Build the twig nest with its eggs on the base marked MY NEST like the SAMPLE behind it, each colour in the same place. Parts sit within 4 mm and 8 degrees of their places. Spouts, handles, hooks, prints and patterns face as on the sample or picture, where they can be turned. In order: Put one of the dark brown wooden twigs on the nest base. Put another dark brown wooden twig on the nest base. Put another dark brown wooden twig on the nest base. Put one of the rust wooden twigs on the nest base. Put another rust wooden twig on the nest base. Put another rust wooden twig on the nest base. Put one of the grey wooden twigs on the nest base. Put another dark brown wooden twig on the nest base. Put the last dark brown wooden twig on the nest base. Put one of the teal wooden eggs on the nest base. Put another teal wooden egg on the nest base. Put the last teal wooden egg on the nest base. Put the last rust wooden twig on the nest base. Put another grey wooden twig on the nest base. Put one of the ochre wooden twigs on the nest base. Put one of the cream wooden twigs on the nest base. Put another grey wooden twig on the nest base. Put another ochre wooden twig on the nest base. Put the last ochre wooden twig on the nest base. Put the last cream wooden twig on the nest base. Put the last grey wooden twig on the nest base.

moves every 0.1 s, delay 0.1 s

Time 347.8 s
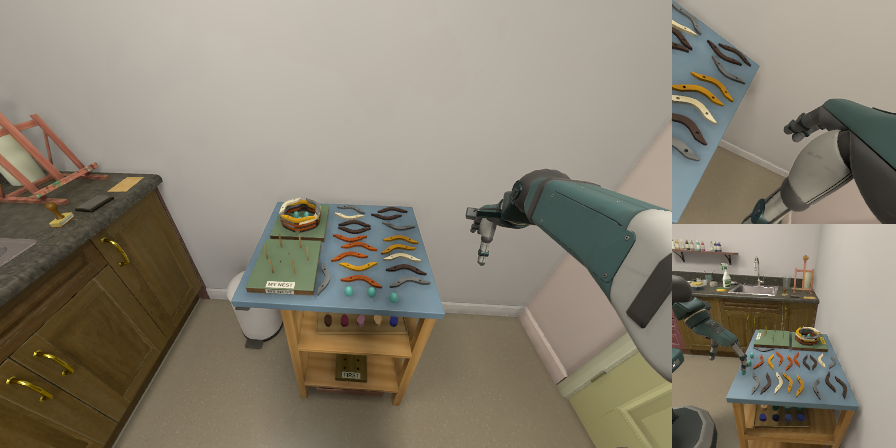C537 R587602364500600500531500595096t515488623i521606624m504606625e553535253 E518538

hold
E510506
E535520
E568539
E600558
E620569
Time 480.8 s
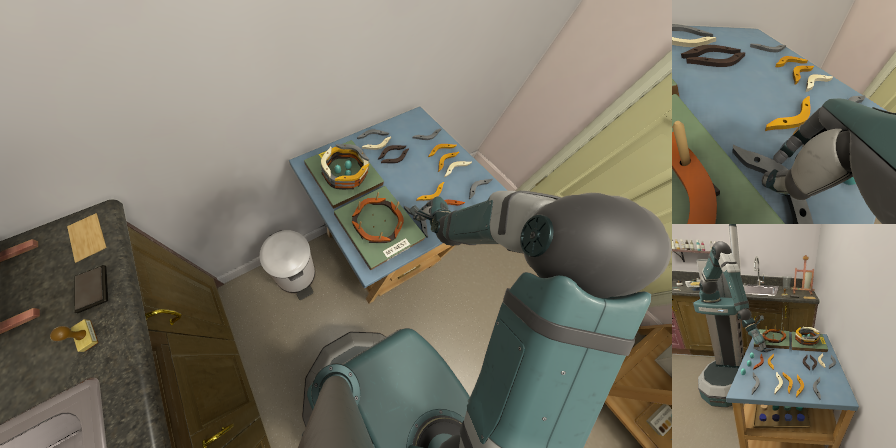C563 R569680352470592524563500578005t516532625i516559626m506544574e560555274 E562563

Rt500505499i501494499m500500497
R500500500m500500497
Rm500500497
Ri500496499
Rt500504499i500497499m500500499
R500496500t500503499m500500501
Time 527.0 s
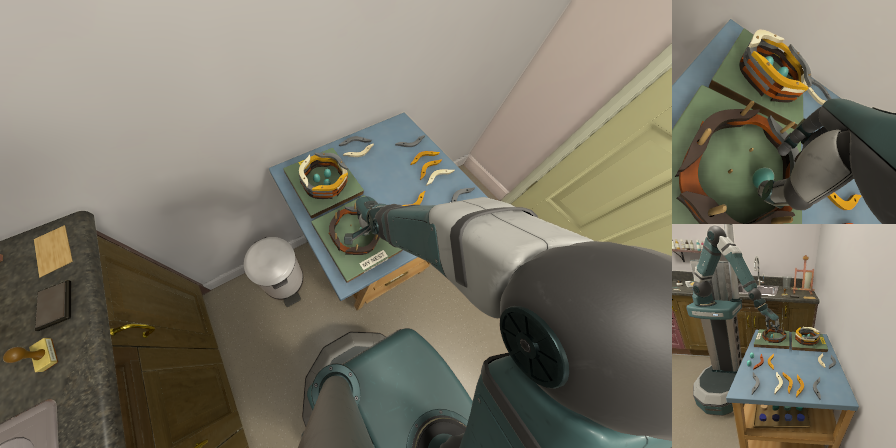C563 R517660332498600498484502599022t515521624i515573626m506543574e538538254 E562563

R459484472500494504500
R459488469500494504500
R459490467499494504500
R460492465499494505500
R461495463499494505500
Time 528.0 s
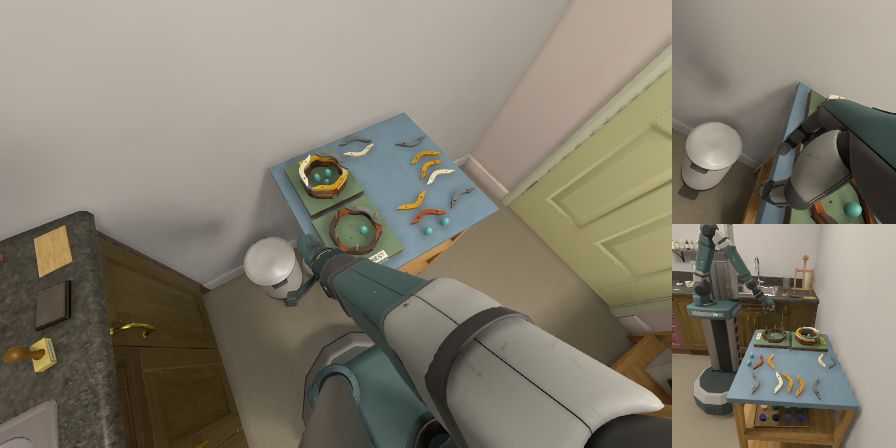C563 R481652299485599494464500593022t515521624i515573626m506543574e532530233 E562563

hold
hold
R499500499
hold
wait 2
B503500500
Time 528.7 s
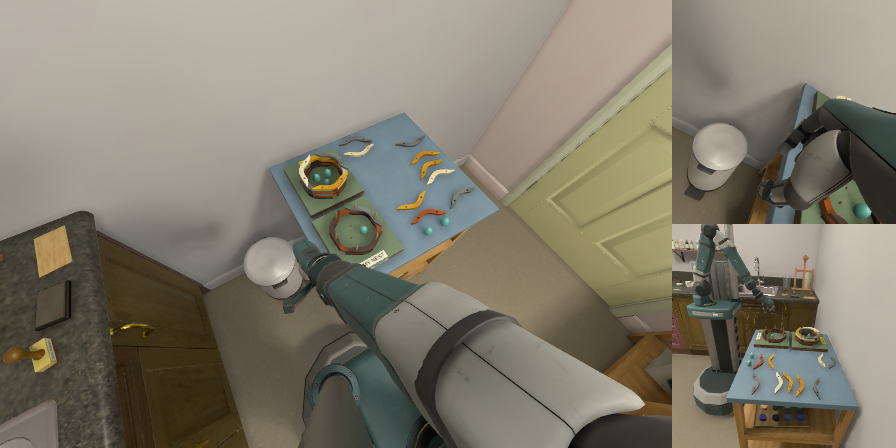C563 R479653297484598493463500593022t515521624i515573626m506543574e531530233 E562563

B509500500
B516500500
B522500500
B527500500
B533500500
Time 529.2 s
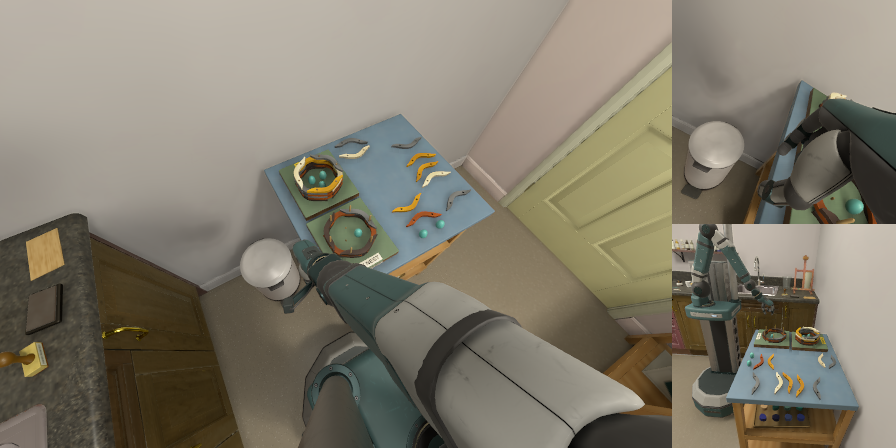C563 R479653298484599493463500593022t515521624i515573626m506543574e532530233 E562563

B539500499
B545500499
B549500500
B554500500
B558500500
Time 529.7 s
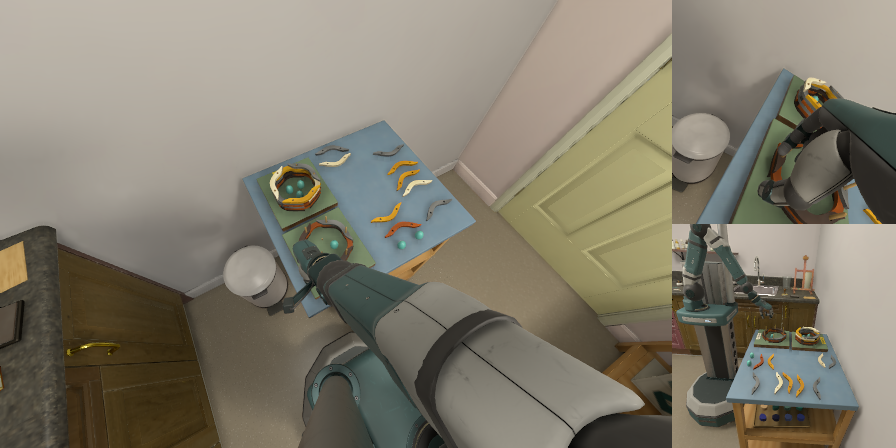C563 R479653298484599493463500593022t515521624i515573626m506543574e532530233 E562563

B562500500
B565500500
B567500499
B570500499
B572500499
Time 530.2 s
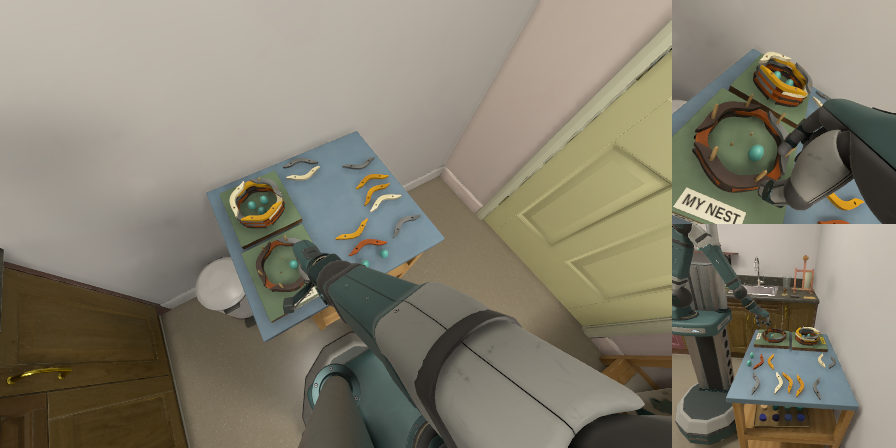C563 R480653298484599493463500593022t515521624i515573626m506543574e532530233 E562563

B573500500
B574500500
B574500500
B573500499
B572500499
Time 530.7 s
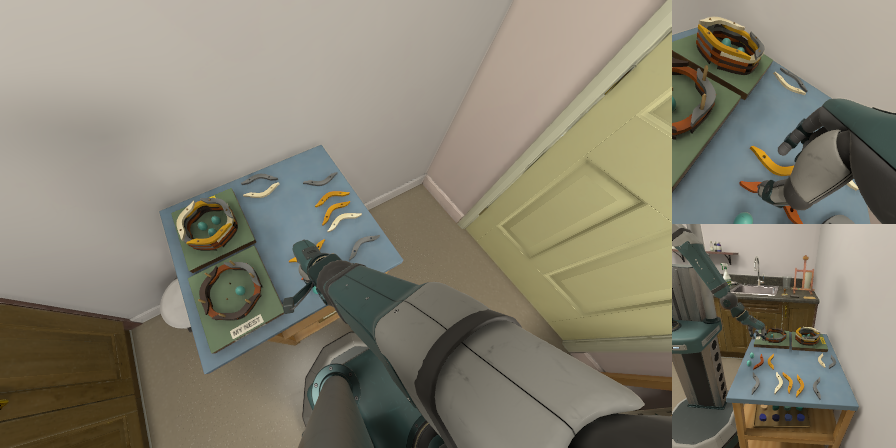C563 R479653297484598493463500593022t515521624i515573626m506543574e531530233 E562563

B571500500
B568500500
B566500500
B563500500
B559500500
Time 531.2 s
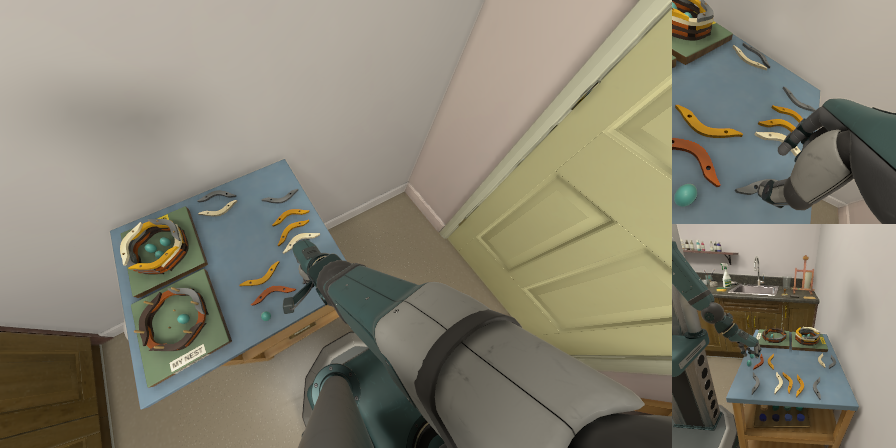C563 R479653297484598493463500593022t515521624i515573626m506543574e531530233 E562563

B555500499
B551500499
B545500500
B540500500
B535500500
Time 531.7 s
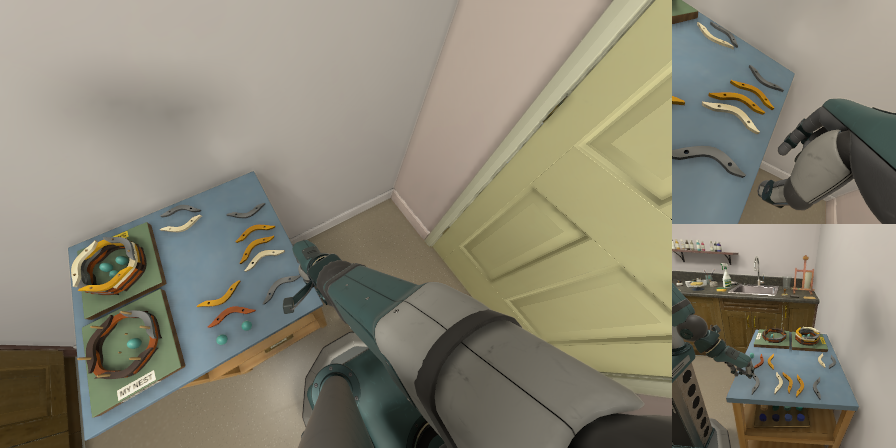C563 R479653297484598493463500593022t515521624i515573626m506543574e531530232 E562563

B530500500
B524500500
B517500500
B510500500
B504500500
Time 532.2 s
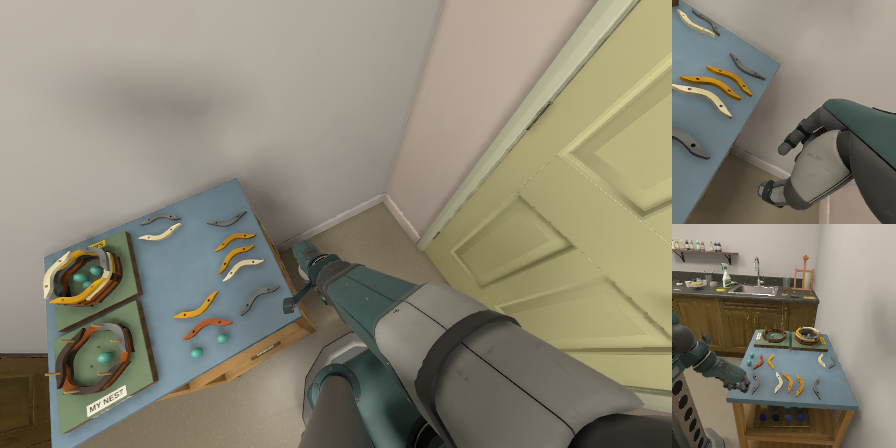C563 R479653297484598493463500593022t515521624i515573626m506543574e531530233 E562563

B501500504
B500500512
B500500522
B500500531
B500500540
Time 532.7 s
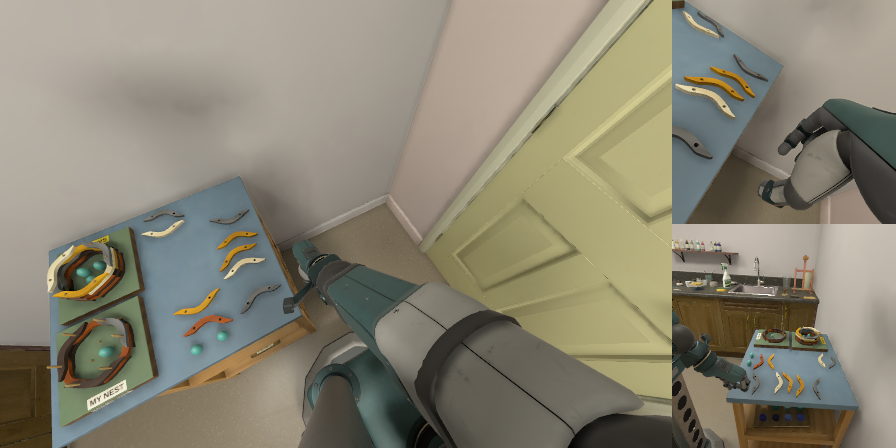C563 R479653297484598493463500593022t515521624i515573626m506543574e531530233 E562563

B500500548
R499500499 B500500555
B500500561
B500500567
B500500573
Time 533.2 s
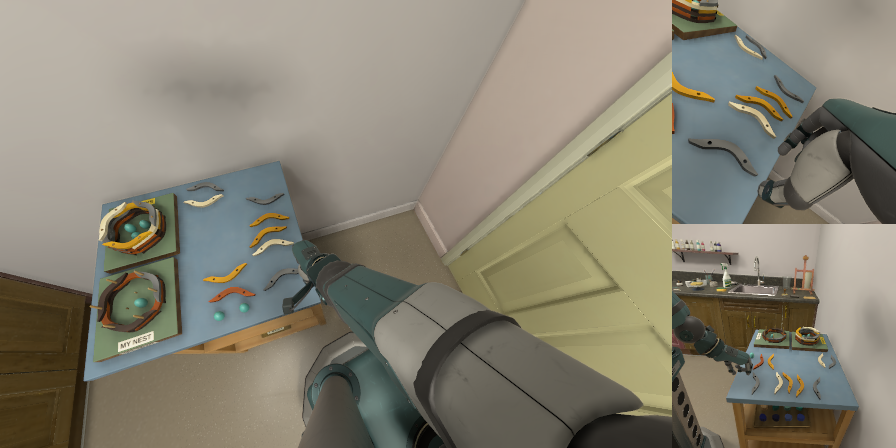C563 R479653297484598493463500593022t515521624i515573626m506543574e531530233 E562563

B500500576
B500500579
B500500581
B500500582
B500500581
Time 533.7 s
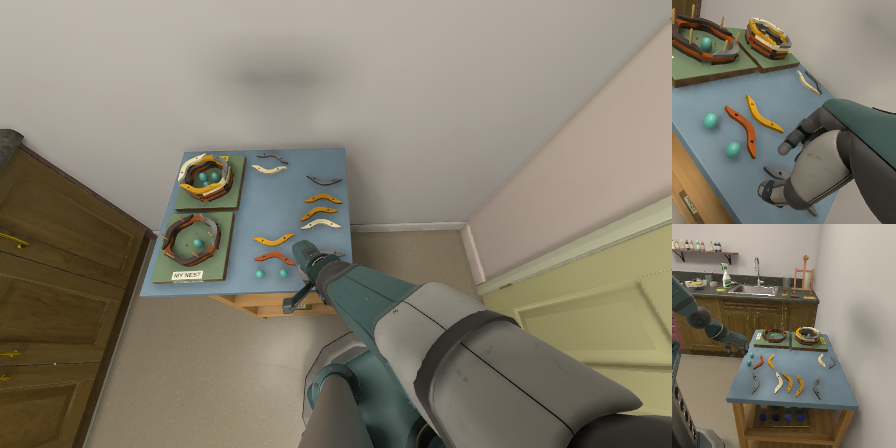C563 R479653297484598493463500593022t515521624i515573626m506543574e531530233 E562563

B500500580
B500500578
B500500574
B500500569
B500500563
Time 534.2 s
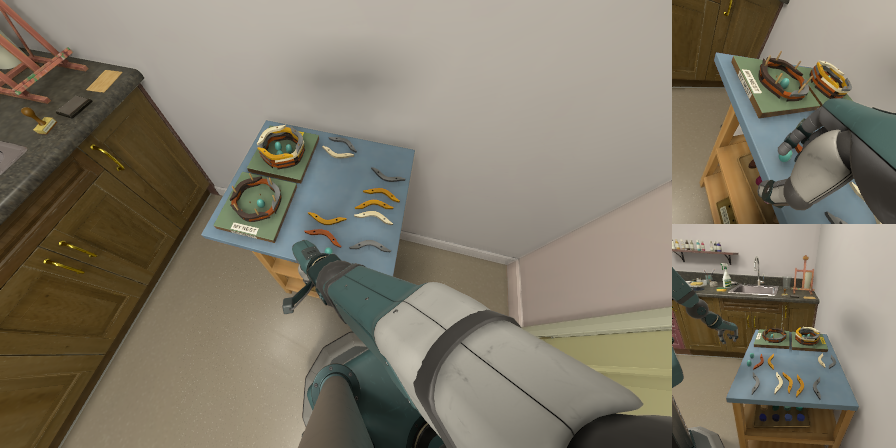C563 R479653297484598493463500593022t515521624i515573626m506543574e531530233 E562563

B500500558
B500500551
B500500543
B500500533
R501500500 B500500525
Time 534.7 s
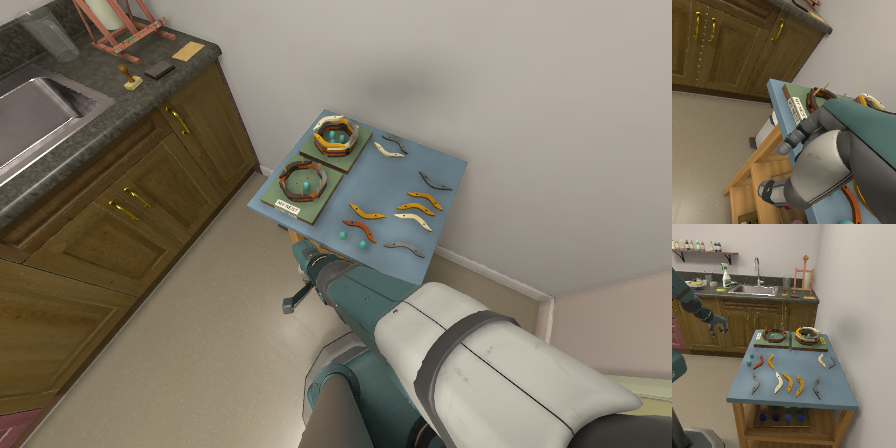C563 R479653297484598493463500593022t515521624i515573626m506543574e531530233 E562563

B500500516
hold
hold
hold
R503501504500501500500 B500500500
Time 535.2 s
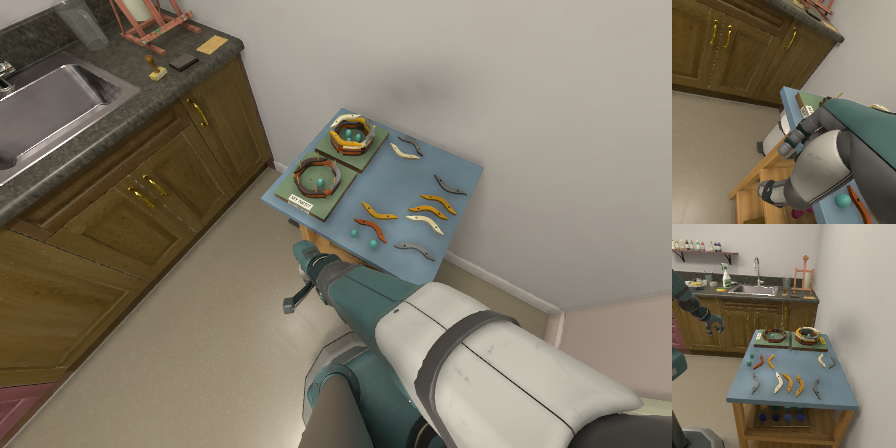C563 R479653297484598493463500593022t515521624i515573626m506543574e531530233 E562563

R506503510500503500500
R512505519500505500500
R519507528500508500500
R525510533500510500500
R529511537501510500500
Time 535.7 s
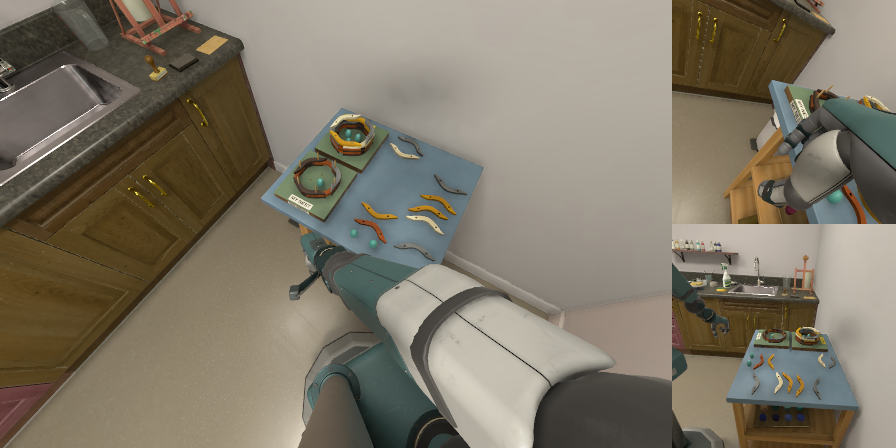C563 R484655305484598494470501595022t515521624i515573626m506543574e531532238 E562563

R533511537501511500500
R535511535500511500500
R537511534500510500500
R538511532501510500500
R536511528501509500500
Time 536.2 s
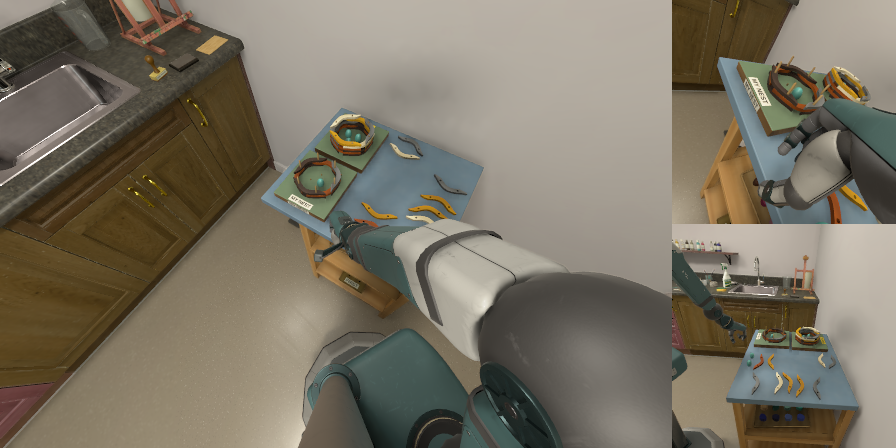C563 R500661324482598497489501599022t515521624i515573626m506543574e533537250 E562563

R532511523501508500500
R524508516500506500500
R516506509
R508503504
R503501501501500500500
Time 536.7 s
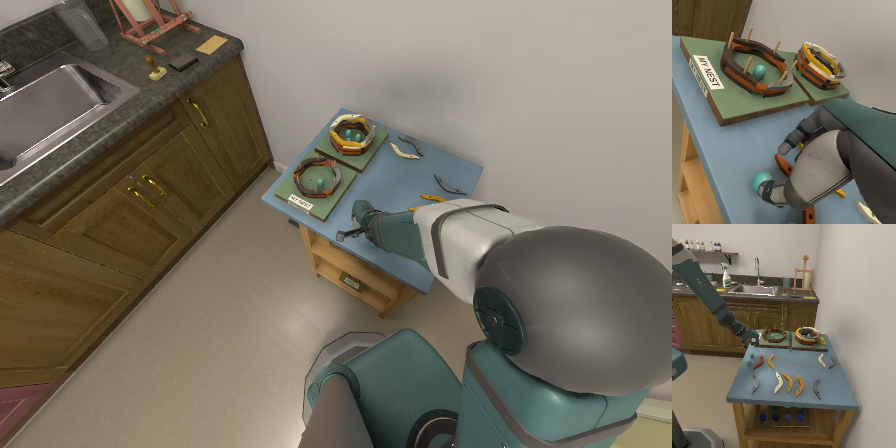C563 R514666334482598500502501600022t515521624i515573626m506543574e536541258 E562563

hold
R501500499500500500500
R501501500t500498500i500502500
R501506500
R501513499
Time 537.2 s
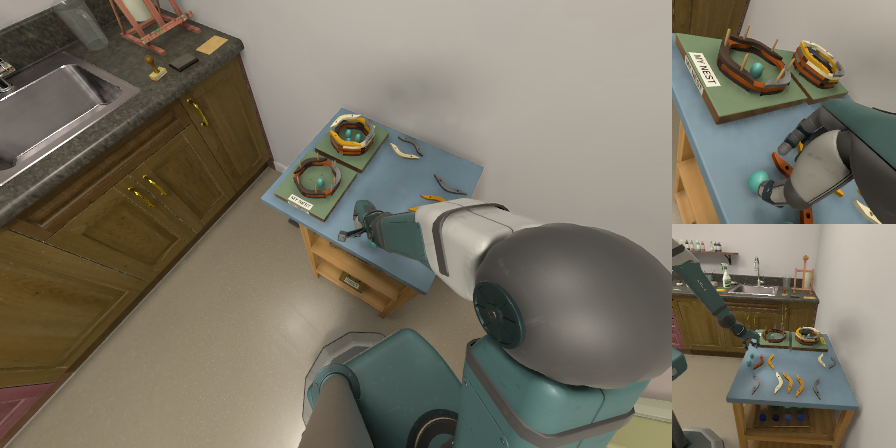C563 R515667335483598500502500600022t515521624i515573626m506543574e537542259 E562563

R500521499
R500526499
R500522500
R501515500
R501507499
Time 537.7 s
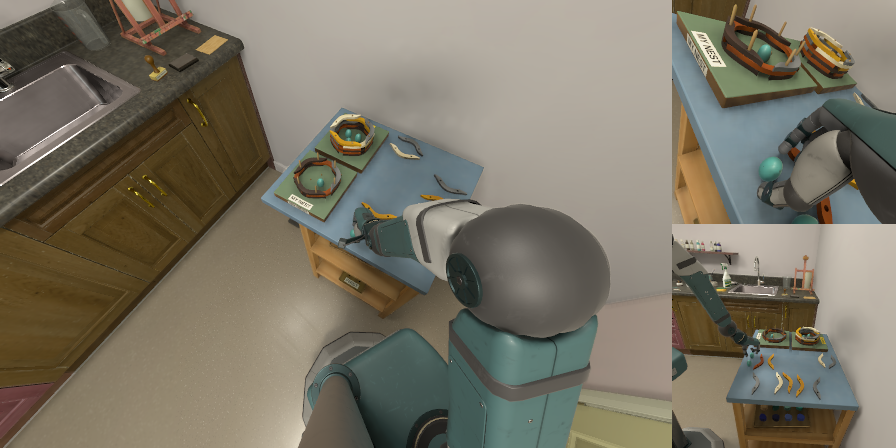C563 R515677334483598500502500600025t515519624i515575626m506543574e535547266 E562563

hold
R500500500
hold
Rt500506500i500494500
Rt500512500i500488500
Rt500503500i500495500
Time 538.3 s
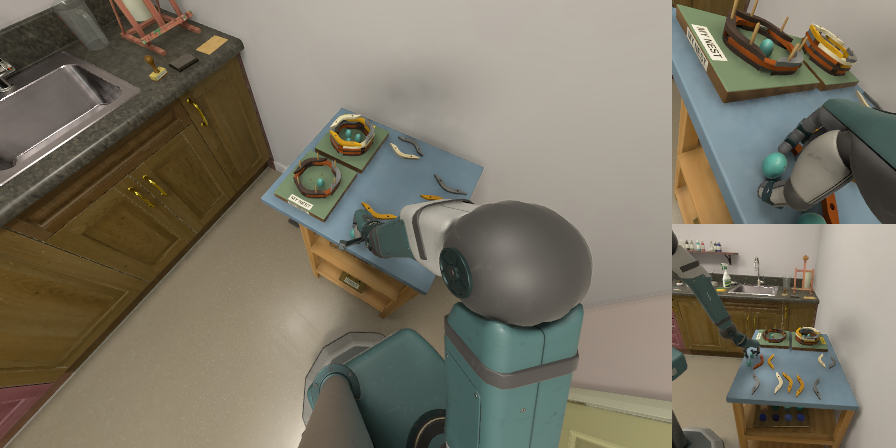C563 R515679334483598500502500600021t515522624i515572626m506543574e535549267 E562563

Rt500505499i500496499m500500498
Rt500504500i500496500m500501500
Rt500504500i500495500
Rt500503500m500500501
Rt500502499i500497499
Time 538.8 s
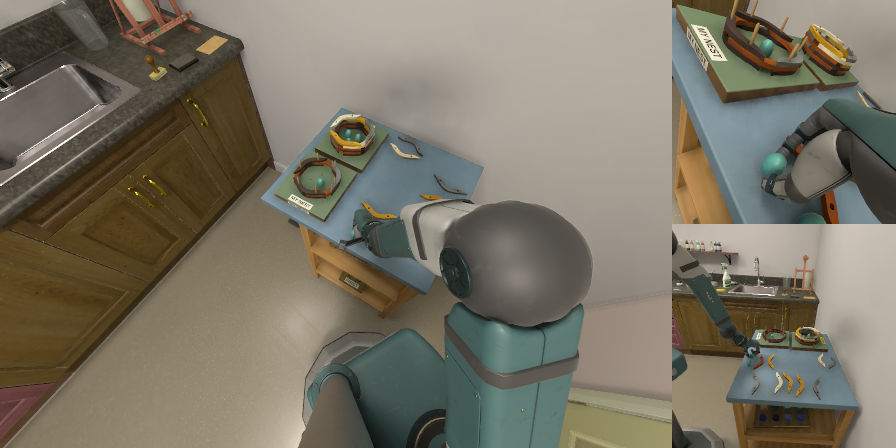C563 R515679335483598500502500600011t515528624i515565626m506544574e535549267 E562563

Rm500500497
Rt500505499i500494499m500500497
R500499500i501495499m500500497
R500494500m500500497
R499488501
R497479506
R493473513500499500500
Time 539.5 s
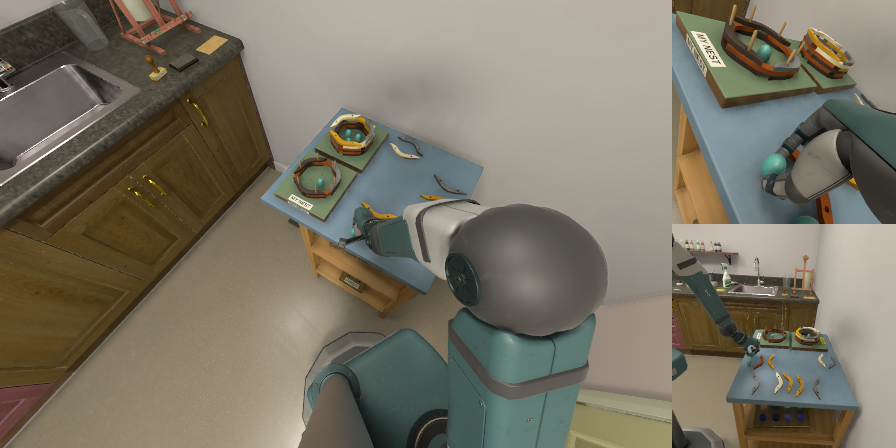C563 R515675335483598500502500600010t515529624i516564626m507544569e535547266 E562563

R486471523500498500500
R480473532500497500500
R477476538500497500500
R475480539500497500500
R473483540500497500500
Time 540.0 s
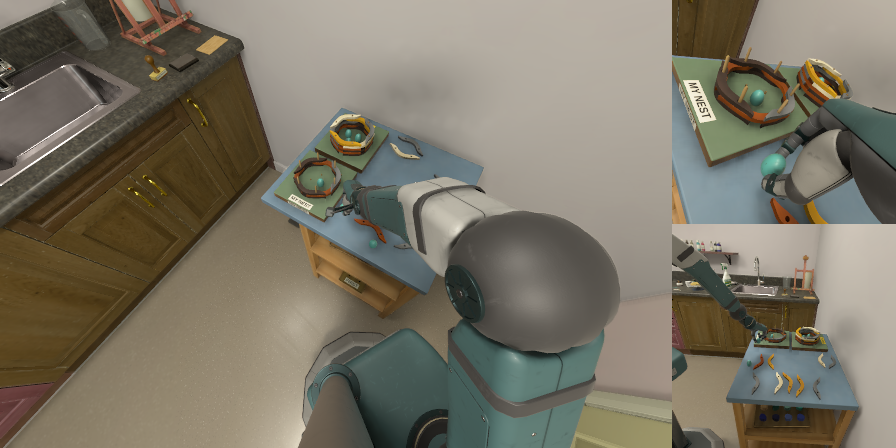C563 R506661351483599499498500600010t515529624i516564626m507544569e534545263 E562563

R472487540500497500500
R470490539501497500500
R469494539501497500500
R469499539501497500500
R469506537501497501500
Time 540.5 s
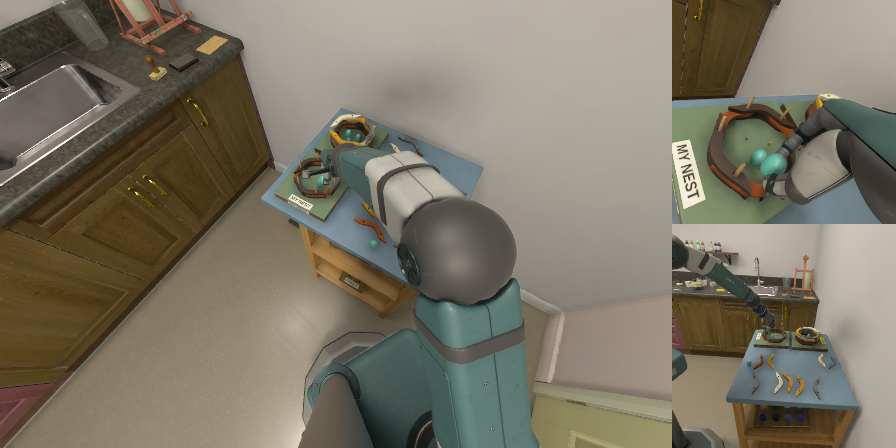C563 R490656372483599498492501600010t515529624i516564626m507544569e528555272 E562563

R474515530501498501500
R480522522
R489521513501499500500
R496516505
R499508501
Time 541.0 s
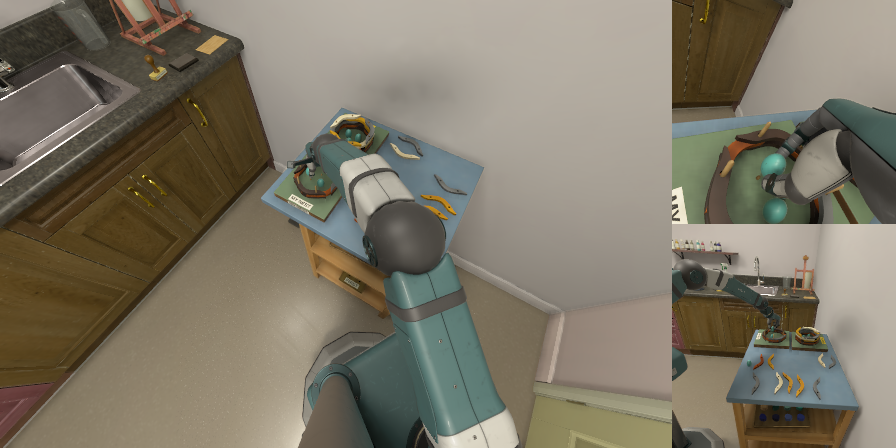C563 R479664385483599498488501599010t515529624i516564626m507544569e522573282 E562563

hold
hold
hold
R501500499
R501502499
R500504500501500500500
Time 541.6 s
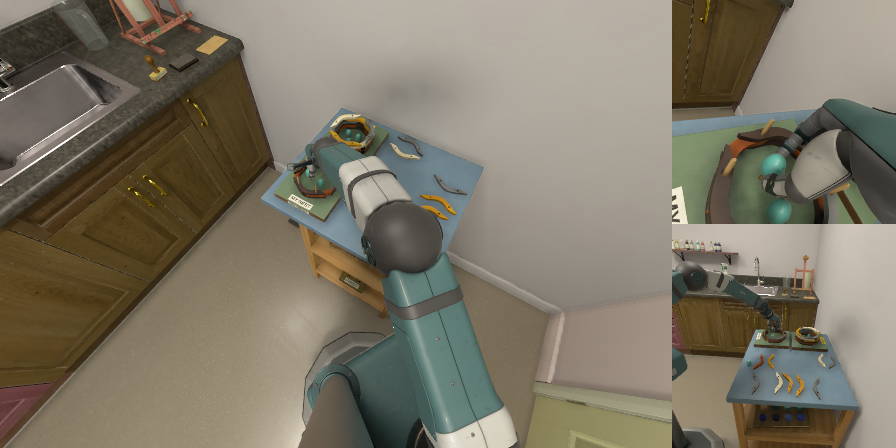C563 R479666385483599498489500599010t515529624i516564626m507544569e521574283 E562563

R500505500
R500505500
R500505500t502505499i500496499m500500499
R500505500501500500500
R500505500
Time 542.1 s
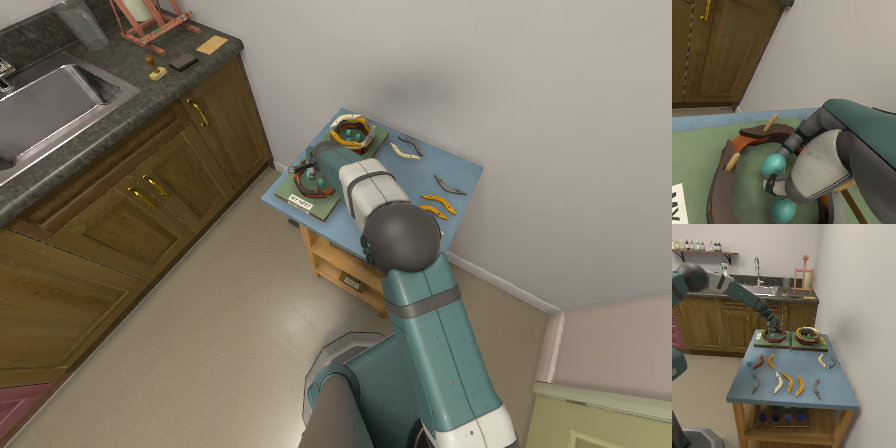C563 R479669385483599499488499599010t515529624i516564626m507544569e521576284 E562563

R500505499
R500505500
R500505500
R500504500
R500504500t499505499
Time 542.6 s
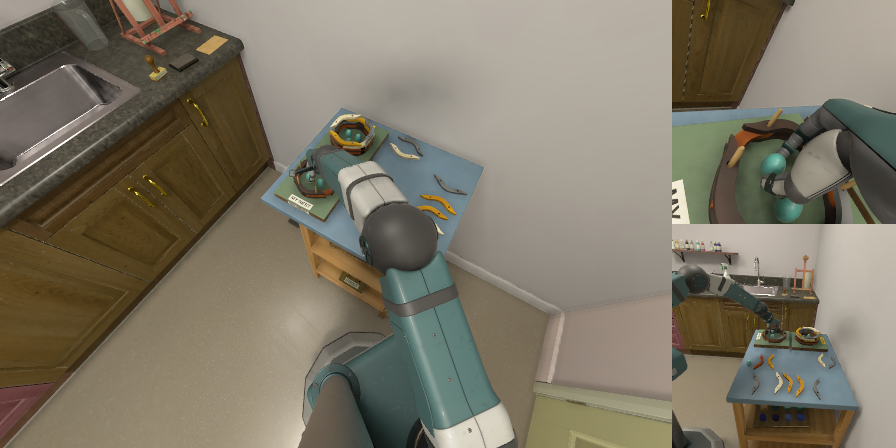C563 R479671385483599499488498599010t516529624i515564626m507544568e521577284 E562563

hold
hold
hold
Rt500502500i500498500
Rt501500500i500499500
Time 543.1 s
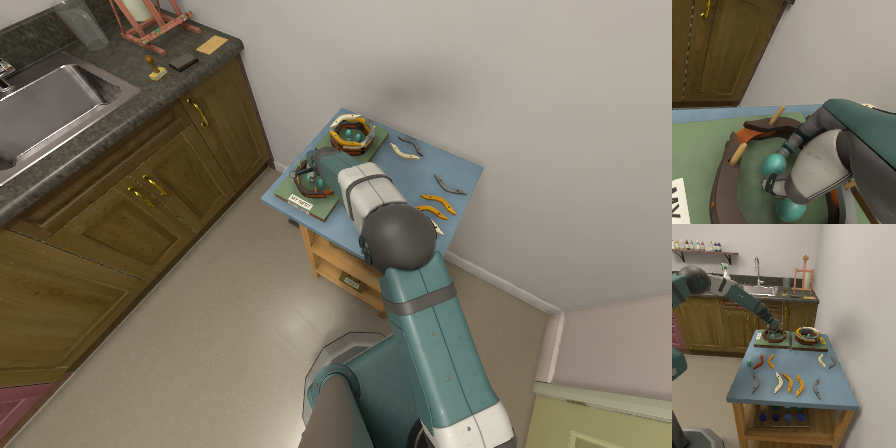C563 R479673385483598500488498599010t515529624i515564626m507544568e521578285 E562563

Rt500498500i500502500
Rt500496500i500504500
Rt500492500i500509500m500500502
Rt500494500m500499503
Ri500504500m500499504
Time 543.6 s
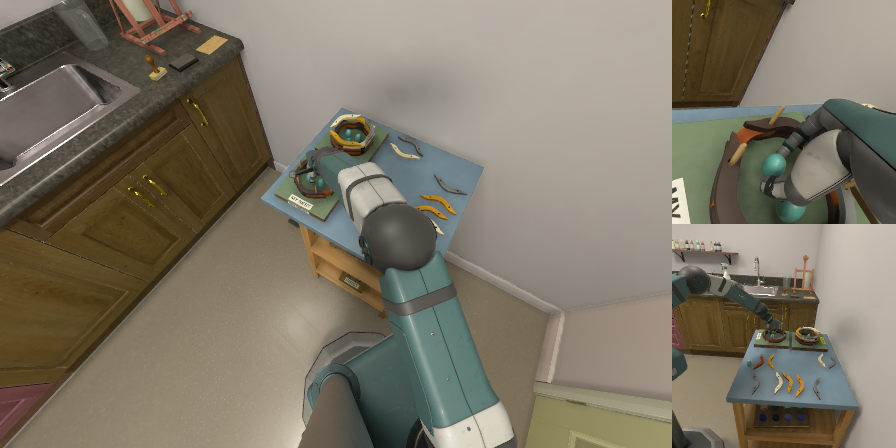C563 R479672385483598499488498599017t515524625i515568626m507544569e521578285 E562563

Rt500499500
Rm500500503
hold
R500497499
R500492499
R501481499
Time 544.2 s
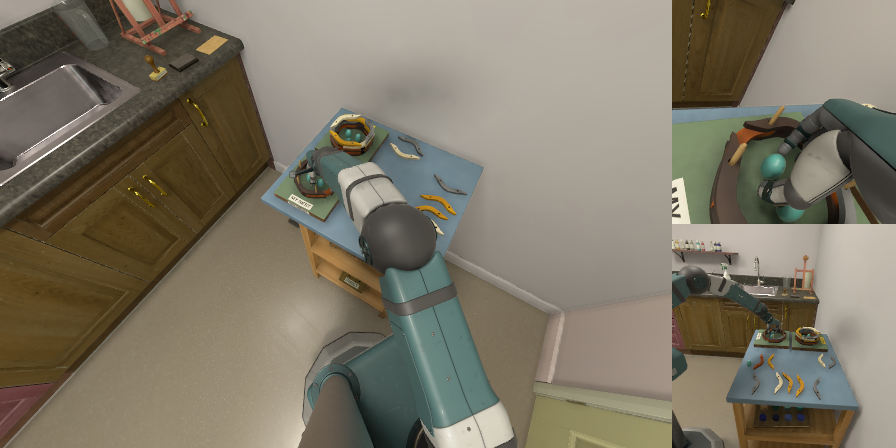C563 R479672385483598499488498599022t515521625i515573626m507543574e521577284 E562563

R503469498
R511465491501498498500
R523471480502495495500
R532481471503493492500
R535490466503492491500
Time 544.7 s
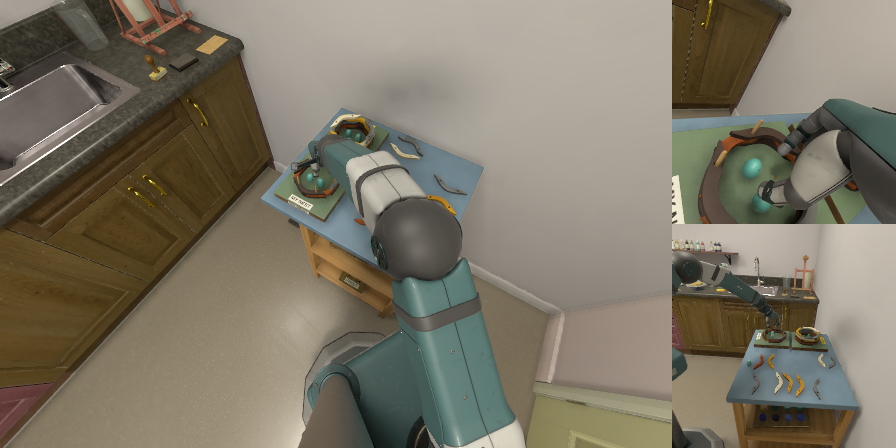C563 R484658381486599501485497599022t515521625i515573626m507543574e524565279 E562563

R535496464503492491500
R535500462503491490500
R535503461502491490500
R534505461502491490500
R532507459503491490500
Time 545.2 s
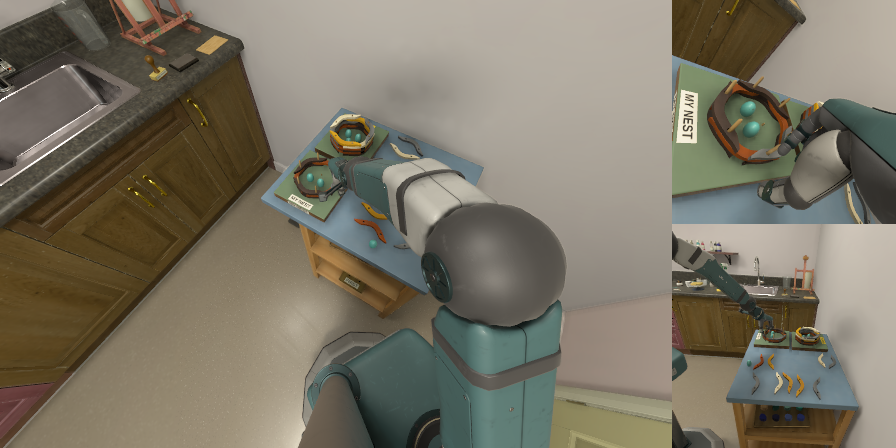C563 R503656361502600507469494595022t515521625i515573626m507543574e532548266 E562563

R531508458503491490500
R530509458502491490500
R529511458502491490500
R526512460502492490500
R523513463501493491500
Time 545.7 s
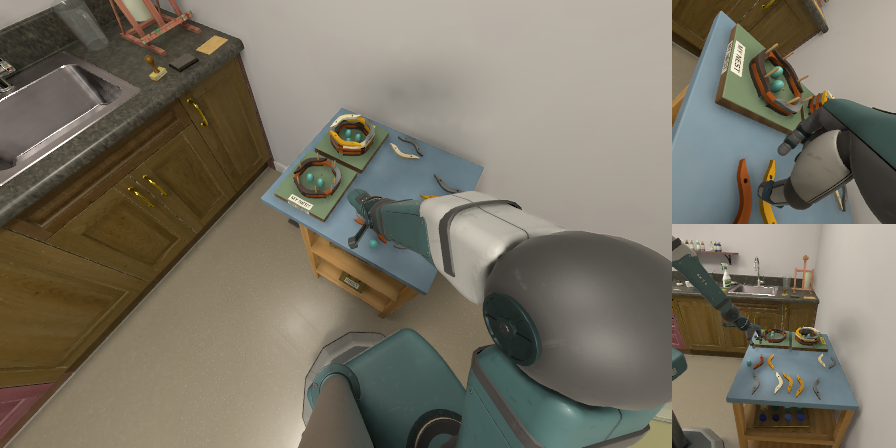C563 R520661339519597515453496588022t515521625i515573626m507543574e538539255 E562563

R518512470501494493500
R511511481501496495500
R506507491
R503503497
R501501499
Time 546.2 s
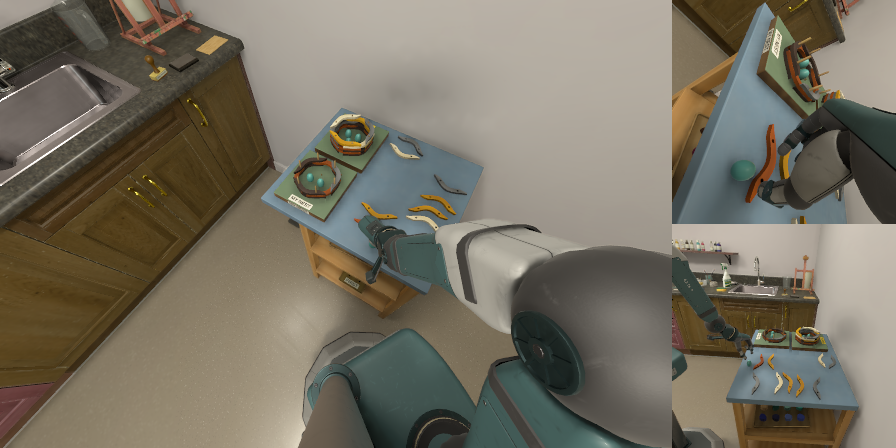C563 R528666326528594519444499583022t515521625i515573626m507543574e540538253 E562563

hold
hold
R499506501t500498500i500502500
R499514501
R500522501
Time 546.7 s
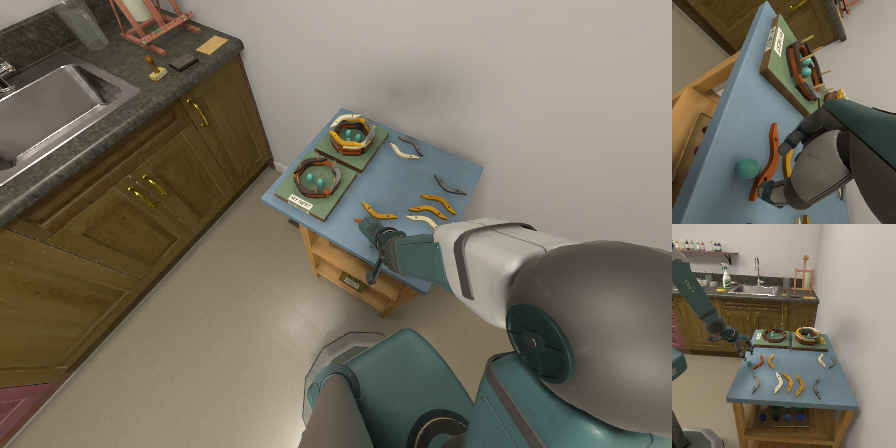C563 R528668326528594519445500583023t515520625i515574626m507543574e539538254 E562563

R500526500500499499500
R500522499
R500515499500500500500
R500507500
hold
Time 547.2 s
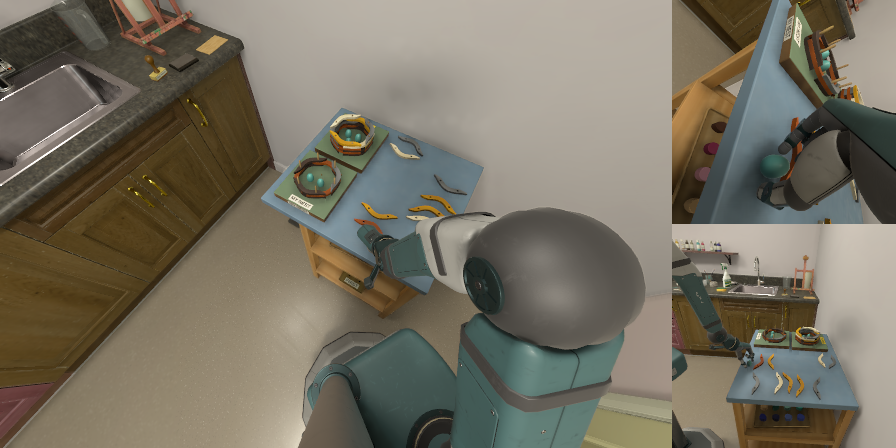C563 R529679325529594519444500583025t515519625i515575626m507543574e538545264 E562563

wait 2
R500500499t500513500i500492500
hold
Rt500507499i500492499
Rt500501499
Rt500504499i500493499m500500499
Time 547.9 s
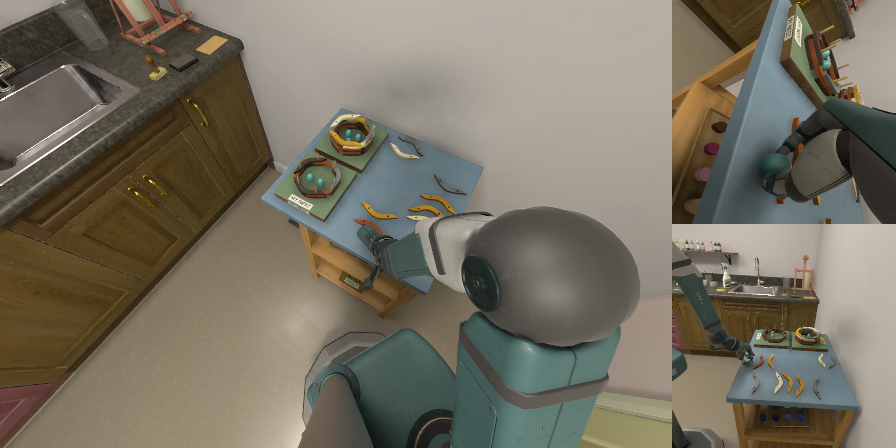C563 R528679325528594519444500583011t515529625i515567626m507543574e538545264 E562563

Ri500495499m500500497
Rt501505499
Rm500500497
R500497500m500500497
R500491500t500504499
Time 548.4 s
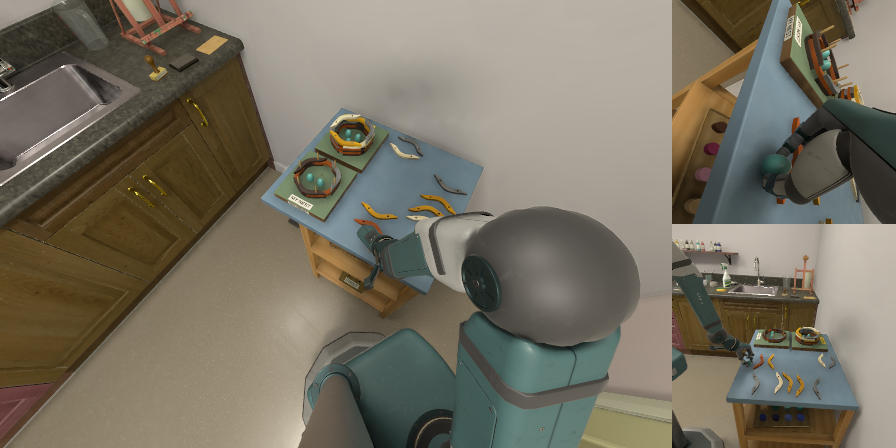C563 R528679325528594519444500583010t515529624i515565625m507543571e538545264 E562563

R498482505
R494473512500499500500
R489470523
R484471533500498500500
R481474540500497500500
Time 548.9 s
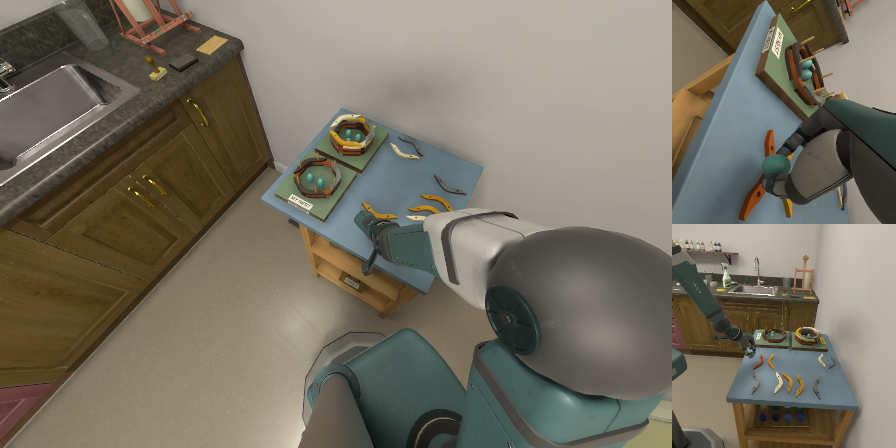C563 R525667333528594519443500582010t515529624i515565625m507543569e538541258 E562563

R478476542500497500500
R475480543500497500500
R474483543500497500500
R473485544501497500500
R471487543501497500500
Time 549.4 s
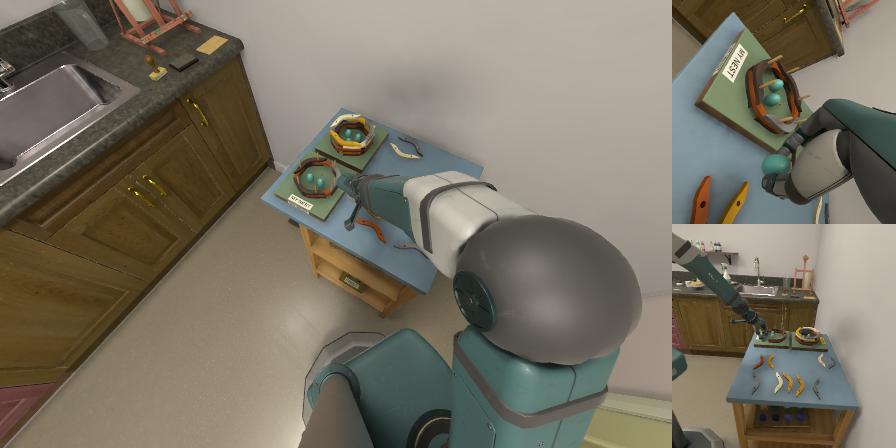C563 R513656356527594520438501579010t515529624i515565625m507543569e535544261 E562563

R469491543501497500500
R468495542501497500500
R467501541501497500500
R467508540501497500500
R471517535501497500500
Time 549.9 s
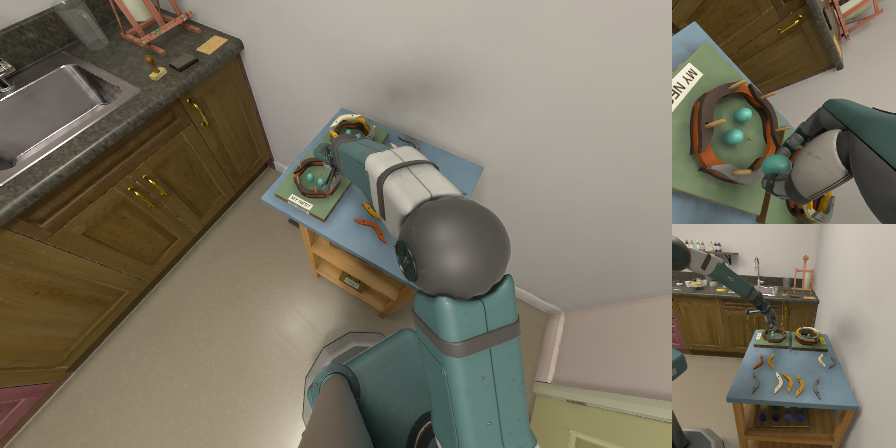C563 R496653379526594522434501575010t515529624i515565625m507543569e528557274 E562563

R476527527501498500500
R485528516
R492523507501499500500
R497513501
R499505500
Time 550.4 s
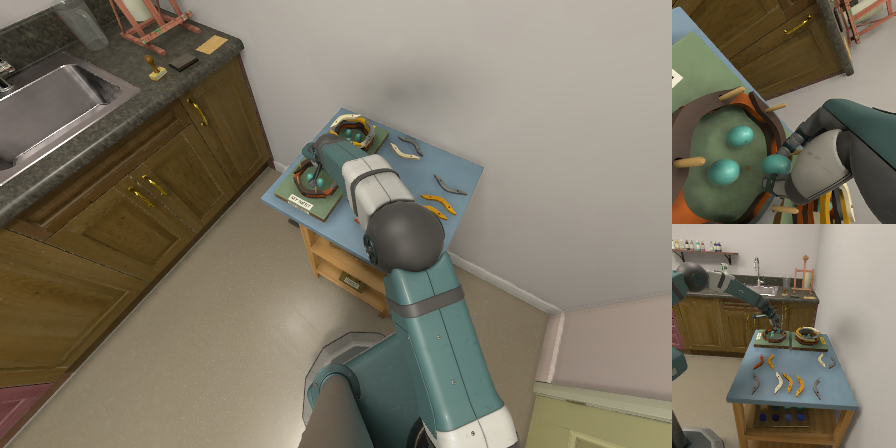C563 R487665390526594523431501573010t515529624i515565625m507543569e522575284 E562563

hold
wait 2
R500501499
R501503499
R501505499
R501505499
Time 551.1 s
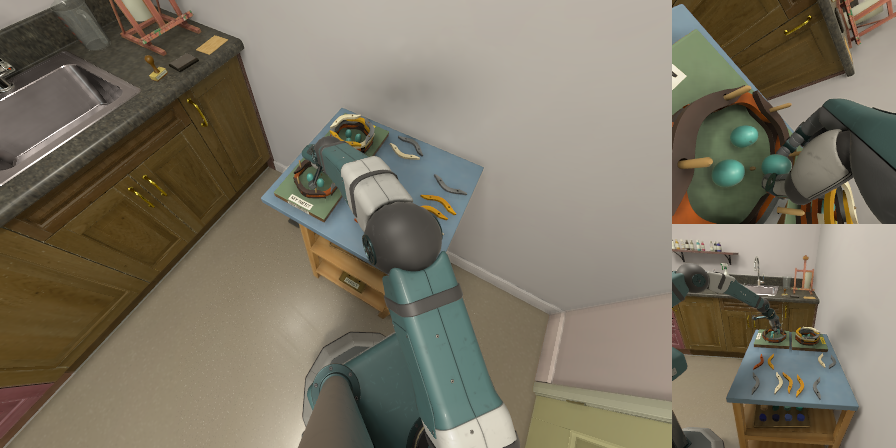C563 R487667389525594523431501573010t515529624i515565625m507543569e522576284 E562563

R500505499
R500505500501500500500
R500505500
R501505499
R500505499
